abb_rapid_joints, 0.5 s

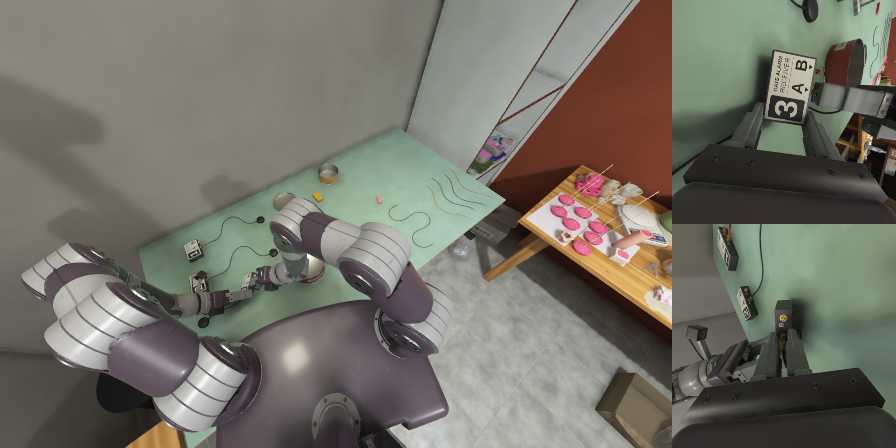R joints -41 43 48 86 147 47 82, 351 186 69, 23 73 -65, -2 -66 -75, 14. L joints 43 52 36 97 68 44 58, 324 239 42, 20 -69 -70, -24 -72 65, 54. Torso joints 878. Base. Camera 11 -16 844, 54 -15 -83, -26 -97 0
T_ROB_R: MoveAbsJ [-41.5,43.3,47.5,85.6,147.3,46.8,82.2], vmax, fine, tool0;
T_ROB_R: g_MoveTo 13.5;
T_ROB_L: MoveAbsJ [42.8,52.2,35.8,96.9,68.0,43.8,57.8], vmax, fine, tool0;
T_ROB_L: g_MoveTo 54.3;
Set_torso [878.1];
Set_base [0.0,0.0,0.0];

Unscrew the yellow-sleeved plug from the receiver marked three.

T_ROB_R: MoveAbsJ [-41.7,45.4,43.3,88.6,148.0,47.2,121.2], vmax, fine, tool0;
T_ROB_R: g_MoveTo 0.0;
T_ROB_L: MoveAbsJ [42.8,52.2,35.8,96.9,68.0,43.9,57.8], vmax, fine, tool0;
T_ROB_L: g_MoveTo 44.4;
Set_base [0.0,-0.1,0.0];
